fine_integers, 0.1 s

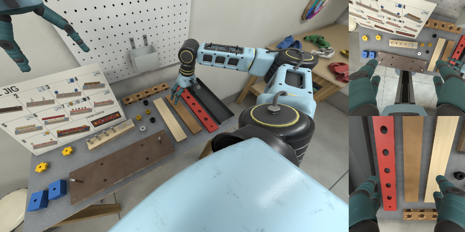R 412 -373 121, 0 0 -100, 16 99 0, 110, tips 19 -63 132, 19 63 132, -19 63 132, -19 -63 132. L 518 -18 420, 0 0 -100, 0 -100 0, 111, tips 19 63 132, 19 -64 131, -19 -64 131, -19 64 131. Base. Camera 108 -49 577, 43 -37 -82, -64 -76 0
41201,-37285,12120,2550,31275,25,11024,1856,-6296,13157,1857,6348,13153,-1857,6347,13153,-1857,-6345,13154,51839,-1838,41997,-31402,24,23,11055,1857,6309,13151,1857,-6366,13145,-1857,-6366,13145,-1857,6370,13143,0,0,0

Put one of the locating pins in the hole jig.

41195,-37287,12118,2550,31277,22,8934,1856,-5196,13157,1857,5248,13153,-1857,5247,13153,-1857,-5245,13154,51838,-1056,41592,-31378,846,42,8971,1857,5208,13151,1857,-5266,13145,-1857,-5266,13145,-1857,5270,13143,7,4,1
